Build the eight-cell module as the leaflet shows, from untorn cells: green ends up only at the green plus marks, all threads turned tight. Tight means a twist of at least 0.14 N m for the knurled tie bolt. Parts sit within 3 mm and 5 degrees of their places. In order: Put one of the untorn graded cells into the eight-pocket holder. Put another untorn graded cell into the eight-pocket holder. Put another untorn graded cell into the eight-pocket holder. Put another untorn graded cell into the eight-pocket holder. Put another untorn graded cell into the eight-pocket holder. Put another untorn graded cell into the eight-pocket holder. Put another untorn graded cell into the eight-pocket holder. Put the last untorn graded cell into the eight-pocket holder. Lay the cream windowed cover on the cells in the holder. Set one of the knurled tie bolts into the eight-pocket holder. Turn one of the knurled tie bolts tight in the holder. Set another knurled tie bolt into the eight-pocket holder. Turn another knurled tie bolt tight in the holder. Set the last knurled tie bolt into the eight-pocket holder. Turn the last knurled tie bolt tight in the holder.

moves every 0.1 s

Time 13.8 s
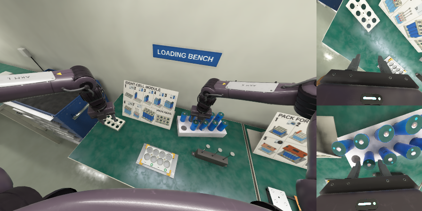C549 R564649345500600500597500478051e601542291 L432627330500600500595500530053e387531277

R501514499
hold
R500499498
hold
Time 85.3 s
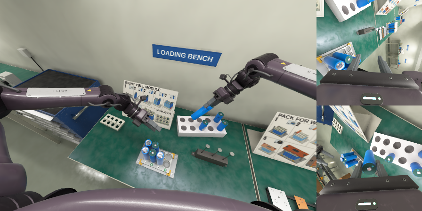C549 R568612345443582498578555530039e618539273 L500616313578552465538416461053e394542289

R459491476495510528500 L493478523482488477500
R460490476495511528500 L493477523482487477500
R461489476496511529500 L492476523482488478500
R462489475496511529500 L492478521484489481500
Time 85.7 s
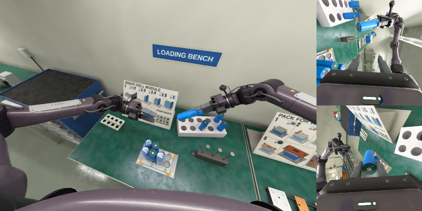C549 R551609335414551505552584515039e628551257 L497606324595514472512401490053e387557282

R462489475495510528500 L494482518487491484500
R462488475495510528500 L497489511493495490500
R462488475496510528500
R466489477497510526500
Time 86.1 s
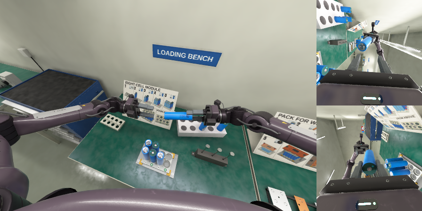C549 R535604325403514517515599503039e631559245 L496603329597500478500400499053e387564280

R473490481497508521500
R485493488498504512500
R494497495500501505500
L500499499
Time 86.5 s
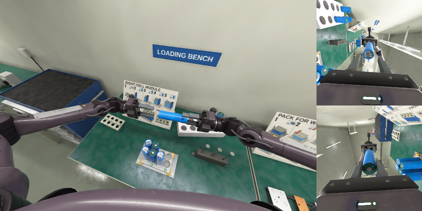C549 R529603321403501523501600500039e631562243 L496603329597500478500400500053e387564280

hold
hold
R500498498500500502500
hold
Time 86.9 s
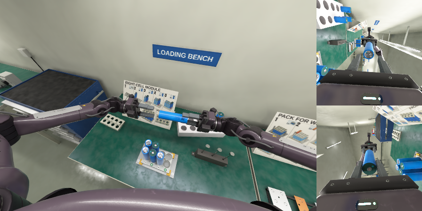C549 R529603321403500522500600500039e631562243 L496602329597500478500400500053e387564280

R499498498
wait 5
L500500498
hold
hold
hold
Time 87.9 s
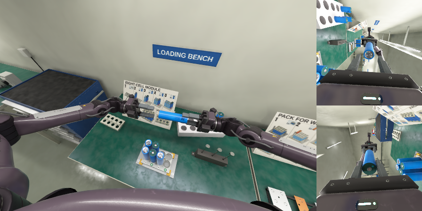C549 R529603321403500523500600500039e631562243 L496603329597500478500400500053e387564280

L513500495
L526500493
L530500492500500499500
L527500493
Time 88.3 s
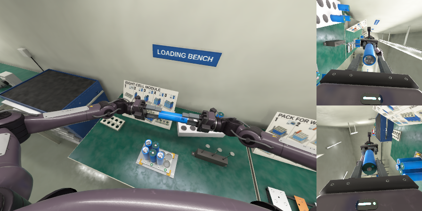C549 R529603321403500523500600500039e631562243 L507603326597500477499400500053e390566283

L515500495
L504499497
hold
L498499498
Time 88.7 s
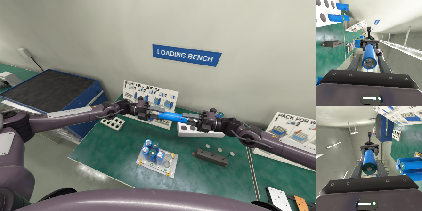C549 R529603321403500522500600500039e631562243 L509603326597500478499400500053e391567285

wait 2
L500499499500500500460
L500499499500500500460
L499499498500500500460
hold
